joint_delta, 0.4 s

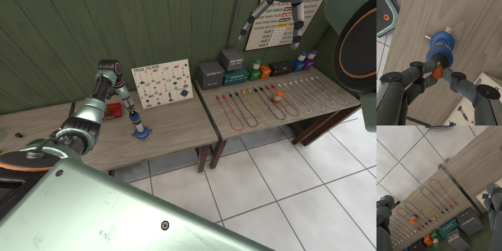R joints 111 -20 5 8 -115 -68, 624 -21 670, 0 0 -100, 0 100 0, 126, tips 0 -75 146, 12 74 147, -12 74 147. L joints 32 39 64 35 -103 -136, 522 538 266, -3 -4 -100, 49 87 -5, 6, tips 0 12 145, 12 -11 146, -12 -10 146. Torso joints 894. Base. Camera 124 28 865, 54 21 -81, 37 -93 0

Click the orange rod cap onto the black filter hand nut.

R499500502500499500500 L501490482489520493494t500493497i500505498m500504498 B500500500
